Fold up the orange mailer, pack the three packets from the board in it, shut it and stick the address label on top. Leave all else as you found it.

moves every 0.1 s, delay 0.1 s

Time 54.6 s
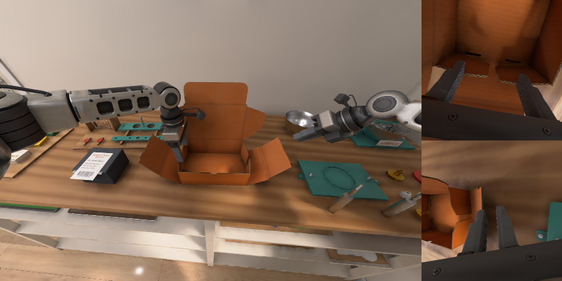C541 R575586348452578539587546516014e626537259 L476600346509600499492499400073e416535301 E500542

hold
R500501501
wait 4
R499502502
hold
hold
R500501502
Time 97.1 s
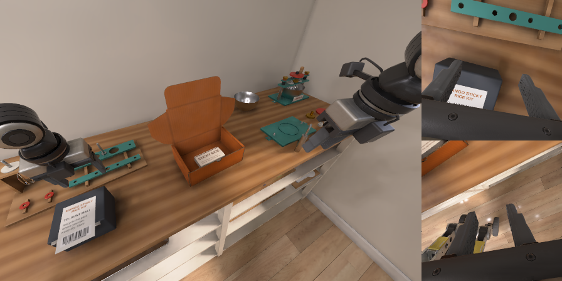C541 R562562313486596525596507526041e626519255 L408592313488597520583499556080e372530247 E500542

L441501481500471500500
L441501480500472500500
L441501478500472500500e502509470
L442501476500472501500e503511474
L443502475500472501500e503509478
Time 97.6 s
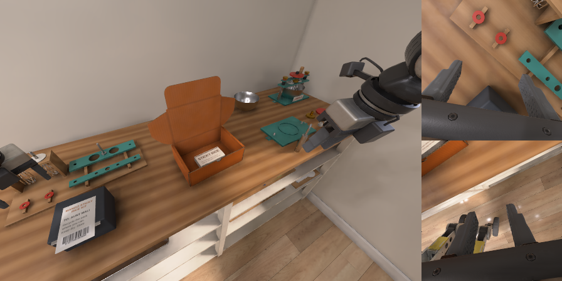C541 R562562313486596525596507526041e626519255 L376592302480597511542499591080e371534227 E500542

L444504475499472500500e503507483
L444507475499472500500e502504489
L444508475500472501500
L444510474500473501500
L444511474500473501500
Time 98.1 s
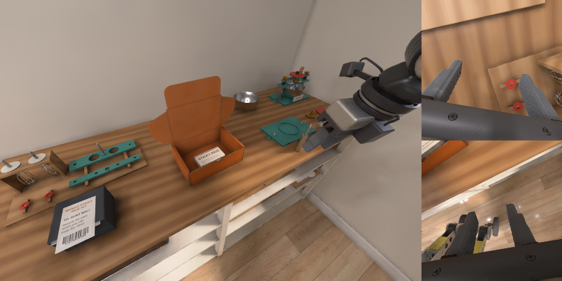C541 R562562313486596525596507526041e626519255 L345595288477597498490500599080e372538219 E500542

L445514474499473501500
L446515474499473502500
L448515476499474502500
L451514477499476501500
L467508486500484501500
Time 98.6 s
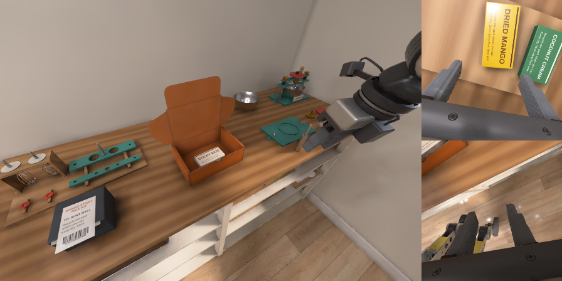C541 R562562313486596525596507526041e626519255 L315603274480597485443501582080e371535225 E500542

L487502496
hold
hold
L500501501
hold
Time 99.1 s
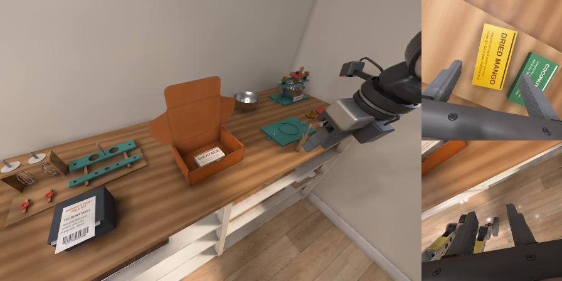C541 R562562313487596525596507526041e626519255 L310604271481597484435500576080e371534232 E500542

L499504500500500500493
L497513499500500501500
L495521497499501501500
L495523496
L495521497
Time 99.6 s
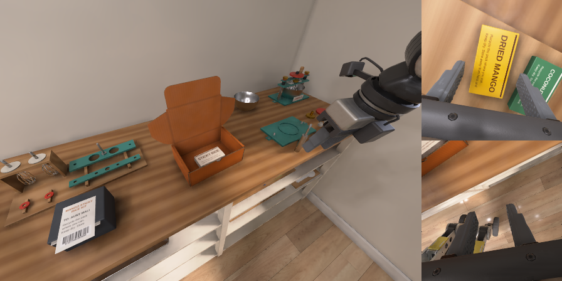C541 R562562313487596525596507526041e626519255 L308611270480596483435500576073e371534235 E500542

L496516498
L498510499
hold
hold
L500500499500500500481
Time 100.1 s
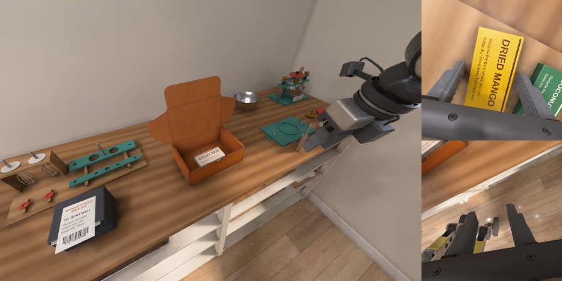C541 R562562313487596525596507526041e626519255 L307617269480597483436500577073e371535240 E500542

hold
hold
hold
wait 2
L501484500
L504468502500502500500
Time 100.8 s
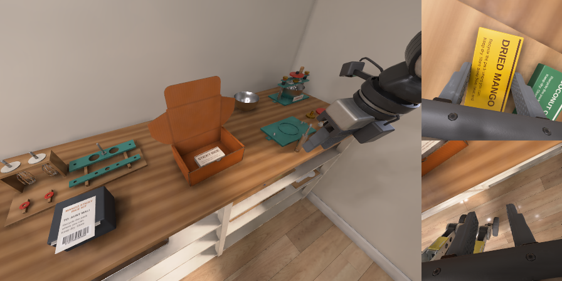C541 R562562313487596525596507526041e626519255 L307616269480596483436500577055e371535240 E500542

L517465509501508500500
L531469517500516500500
L543474524500522500500
L550480528500525500500
L553485529500526500500
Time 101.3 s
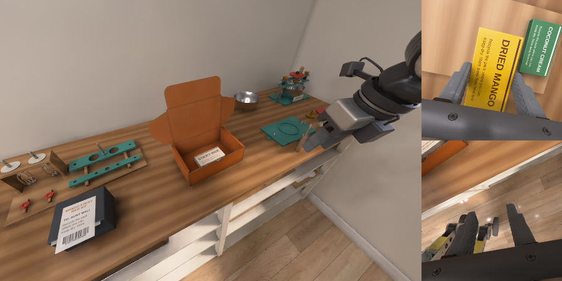C541 R562562313487596525596507526041e626519255 L322600277476597489458499591055e371535223 E500542

L555487529500527499500
L556488528499528499500
L556489528499528499500
L556492528499528498500
L557494528500528498500
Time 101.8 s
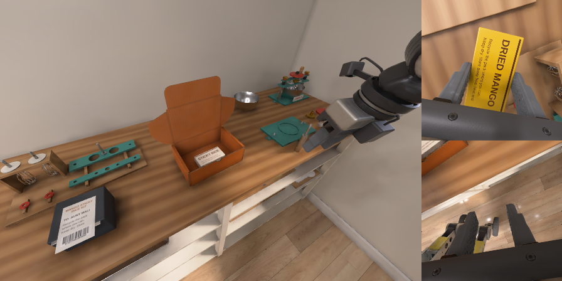C541 R562562313487596525596506526041e626519255 L351593292474596502507500600055e372535219 E500542

L558496527500527499500
L558498526500527499500
L558499525499528499500
L558500524499528499500
L558501522500528499500
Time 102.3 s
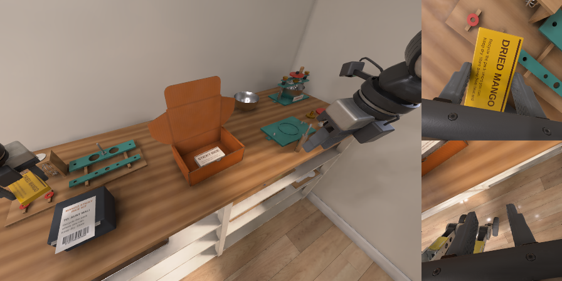C541 R562562313487596525596506526041e626519255 L383591306479597513557501582055e371533229 E500542

L558500520500528499500
L559500519500527500500
Re500500500 L559500517500527500500e507494540
L560500516500528499500e510492541
L560500515501528499500
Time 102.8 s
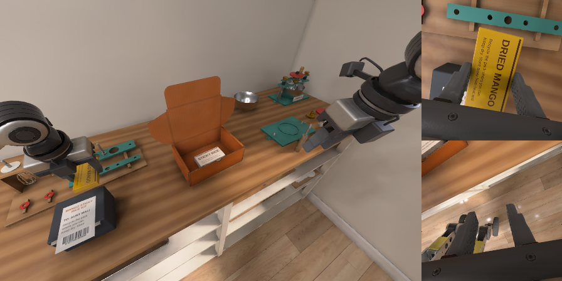C541 R562562313487596525596506526041e626519255 L415591317489597522590501543055e373531249 E500542

L561501513500527500500
L561500512500527500500
L560500514500528499500
L559500516500528499500e528495542
L558501520501528500500e535495543
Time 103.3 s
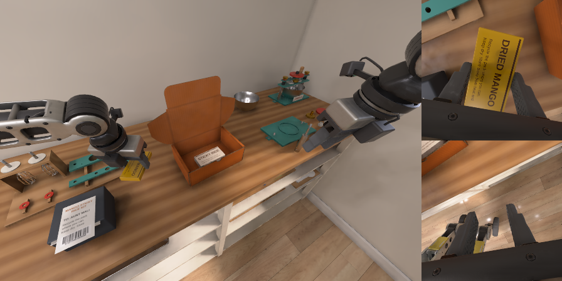C541 R562562313487596525596506526041e626519255 L448592324502597524600500491055e383529274 E500542

L557502524501528500500e536499539
L555503528500528499500e540501536
L553503532500528499500
L551502536501528499500
L549503537501527499500
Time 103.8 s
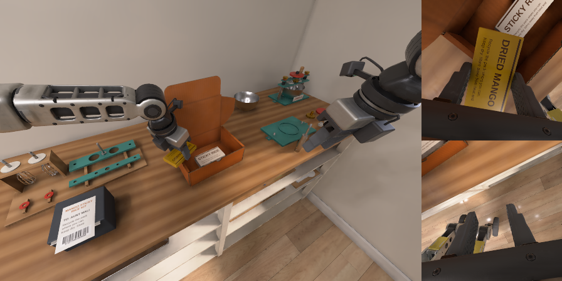C541 R562562313487596525596506526041e626519255 L479593339514597520581500442055e405528295 E500542

L549504538500527500500
L545504536500526500500
L528502522501516499500
L508501508
hold
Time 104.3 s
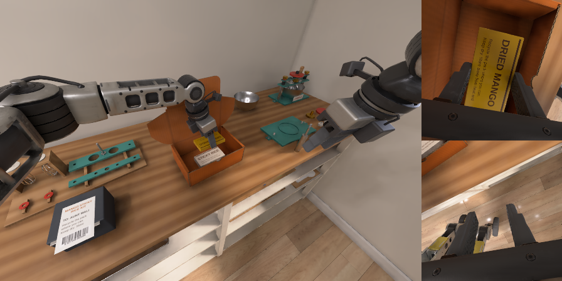C541 R562562313487596525596507526041e626519255 L500595354522597513551500414055e429533305 E500542

hold
hold
hold
L500515500
L500531499e503514500
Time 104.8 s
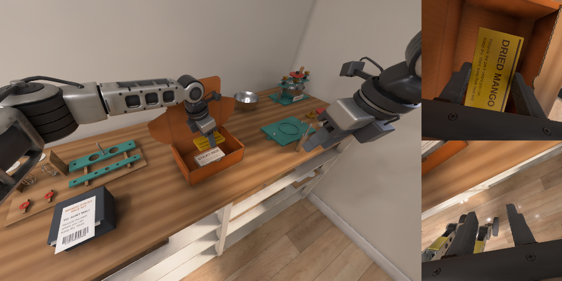C541 R562562313487596525596507526041e626519255 L500595355522597514552500415055e429533305 E500542

L501538499e505516500
L500535500e504516499
L500525499
L500513500
L500506500
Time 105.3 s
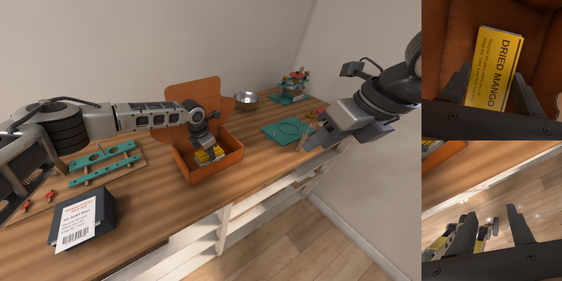C541 R562562313487596525596507526041e626519255 L500612354522597513552500415055e432542305 E500542

L500503500500501500515
hold
hold
hold
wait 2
L500474500
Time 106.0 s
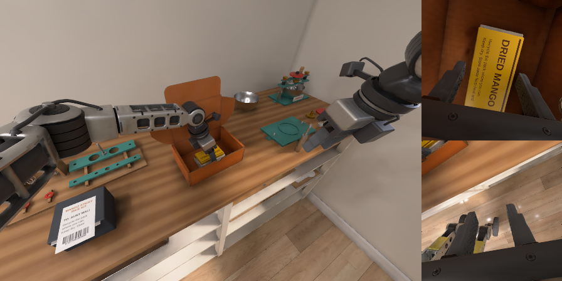C541 R562562313487596525596507526041e626519255 L500613354522597513551500414070e432543305 E500542

L497450498500499500506
L482452487501495500500e471471495
L467469474500491500511e456476488
L456482467500489499500e448483480
L452490465500488499506
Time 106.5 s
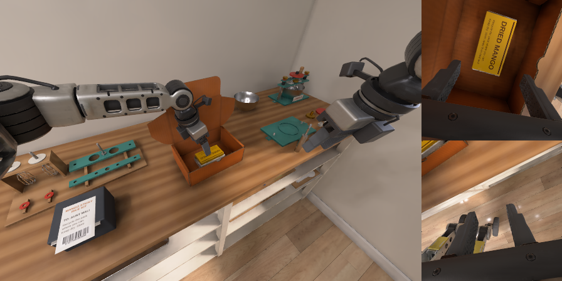C541 R562562313486596525596507527041e626519255 L490594347521596516559501419083e420532303 E500542

L449495464500488500500
L448496465499487500504
L446496468499487500500
L444497472499487500500
L442498476499487500500e461499451
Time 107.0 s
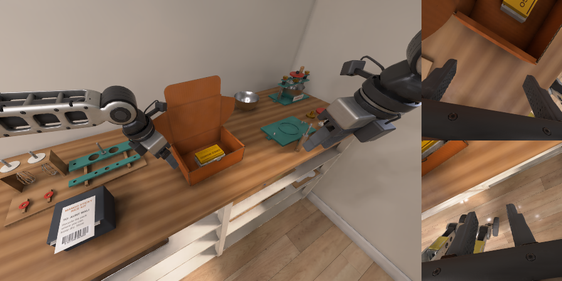C541 R562561313486596525596507527041e626518255 L462590329518596521576500435093e392528285 E500542

L440499480499487500500e466499448
L439500484499487501500
L439500487499487501503
L439500488499487501500
L440500487499487501500
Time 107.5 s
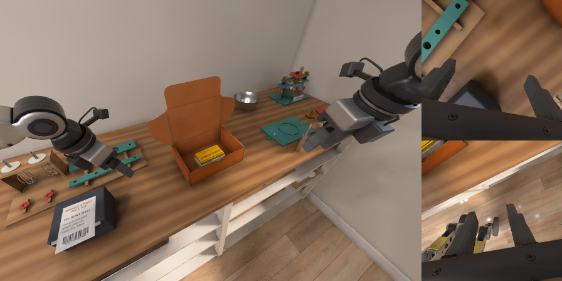C541 R562562313486596525596507526041e626519255 L430590320512596524590500456096e375530257 E500542

L440500487499487501500
L440500486499488500500
L440500485500488500500
L440501484501487501500
L441501483502487501500e504505464
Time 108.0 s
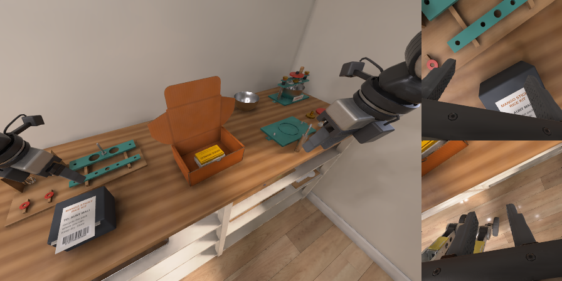C541 R562562313486596525596507526041e626519255 L397590312506597525598500478096e371532232 E500542

L441500482502487500500e504506467
L442500481503487500500e505505472
L442501480503487501500e506505475
L442503480503488501500e506506478
L442506481504488501503
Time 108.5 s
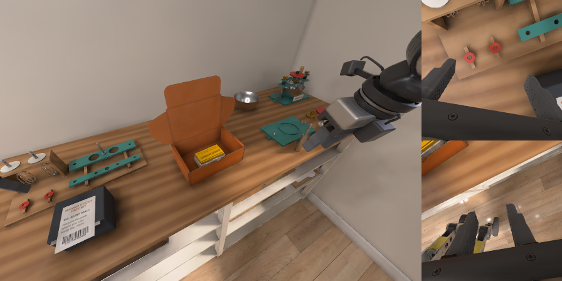C541 R562562313486596525596507527041e626519255 L364590302499595531600501503096e373535214 E500542

L442508481505487501500
L442509481505487501503
L442511482505487502500
L442513482505487502504e501506500
L443515482506487502500e499508505
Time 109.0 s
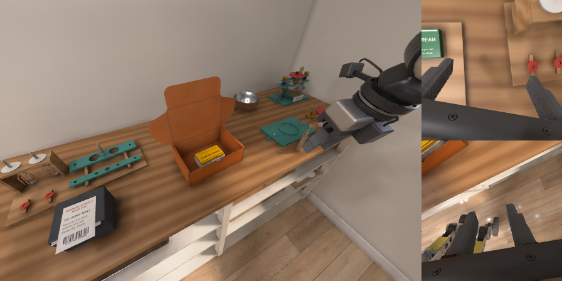C541 R562562313486596525596507526041e626519255 L332596292489592538596501526106e375536209 E500542

L443515483506488502504e498505510
L443516484506488503500e496505517
L448515485506488503500e495506521
L467508491504492502500
hold
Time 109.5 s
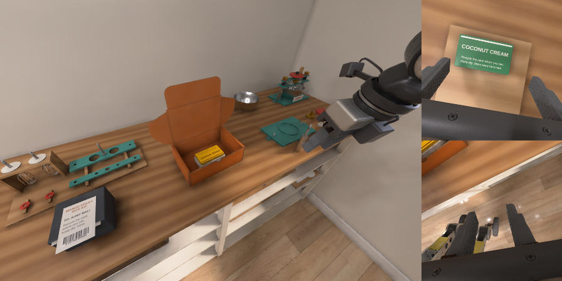C541 R562562313487596525596507527041e626519255 L303604282477587544588500547110e373540216 E500542

hold
L501500501
L500502501
L500507501503500502500
L500512502506500504500
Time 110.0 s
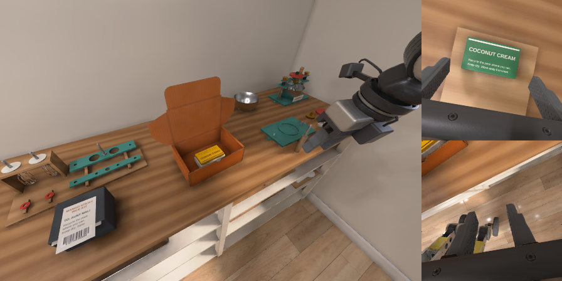C541 R562562313487596525596507526041e626519255 L302605283476586545588500548110e373540218 E500542

L498515504507500504500
L496515509506501503500
L494516510
L493514511502500501500e500514516
L493507508501500502500e503525510
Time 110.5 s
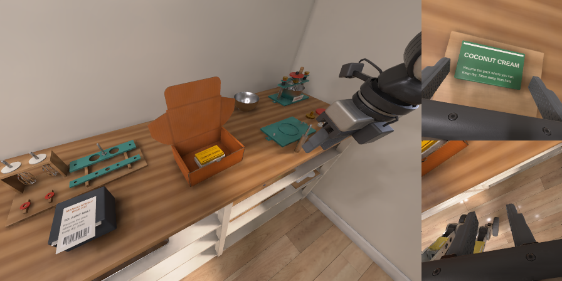C541 R562562313487596525596507526041e626519255 L300613286471580552588500547110e373545219 E500542

L496505504e509538507
L500508504500500499500e510536511
Le506520509
hold
L500500500
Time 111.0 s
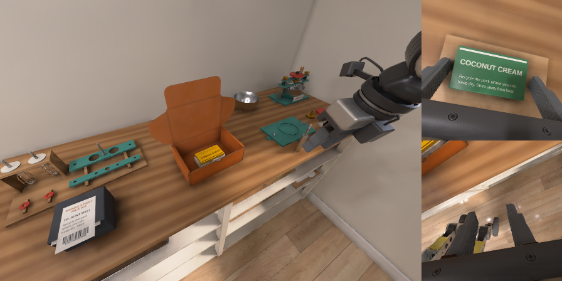C541 R562562313487596525596507526041e626519255 L299616288471580553588500547110e377559224 E500542

L500500500500500500482
hold
hold
hold
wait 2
L500483501
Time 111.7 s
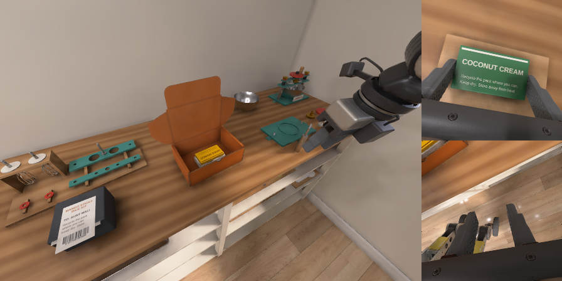C541 R562562313487596525596507526041e626519255 L299616288471580553588500547094e377559225 E500542

L504467501499500500500
L519463504498500499500
L536469507496500497500e503494474
L549476510494500497500e505497475
L556481512493499497500e505497480
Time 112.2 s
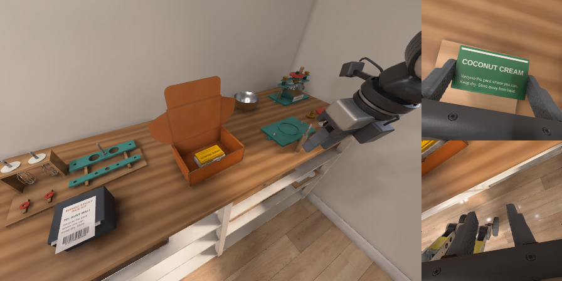C541 R562562313487596525596507526041e626519255 L307602290473582550588500547094e377555216 E500542

L560485513493499496500e503497487
L561486513493500495500e501496493
L561488514493500495500e499495498
L560489515494500496500e497495504
L561491516494500496500e494491510
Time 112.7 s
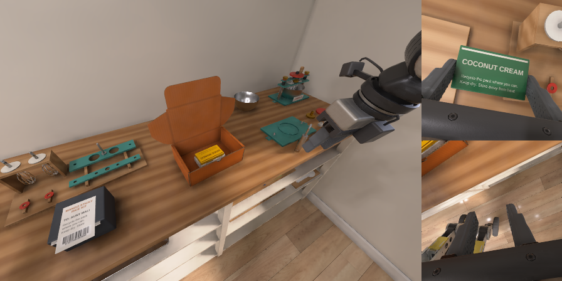C541 R562562313487596525596506526041e626519255 L339593297478590538588501548094e378553209 E500542

L561493516494500496500e492488516
L561496517494500496500e491487521
L561498518495500496500e490484527
L561498518496500497500e489473530
L561499517496500497500e490467536
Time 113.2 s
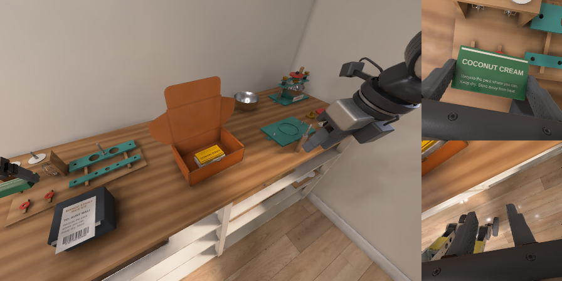C541 R562562313487596525596506526041e626519255 L372590306483594529587501549094e373546219 E500542

L562500517
L561501517
L561500516
L561500515501499500500
L561500514502499501500e515472558
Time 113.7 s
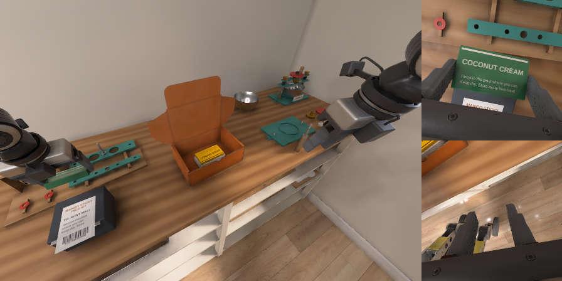C541 R562562313487596525596506526041e626519255 L405590314485596525587501549094e371530242 E500542

L561500513503499501500
L561499512504499502500
L561500511505500502500
L561500514506500502500e546487557
L560500517506500502500e553489553
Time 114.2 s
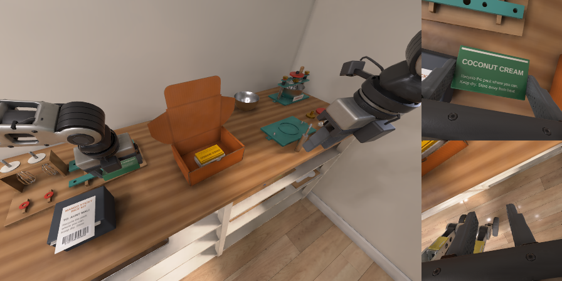C541 R562561313487596525596506526041e626518255 L439590321481593531587501550094e386518276 E500542

L559500520506500503500
L558501523506500503500
L556502528506500503500
L554503532506500503500e562506526
L552503535507500504500e561505519
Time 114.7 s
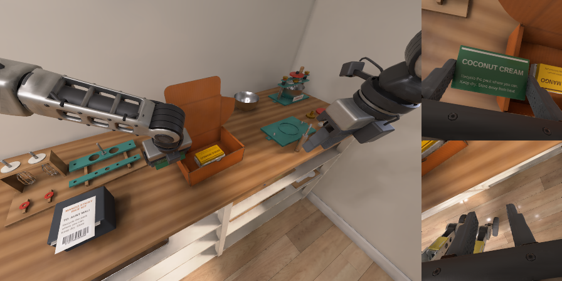C541 R562562313487596525596506526041e626519255 L470591333476588540586501551094e417516300 E500542

L551503537507500504500e560509513
L550504538507500503500e558514508
L546503536507500503500e554516503
L528501522e535509500
L509499508502501501500
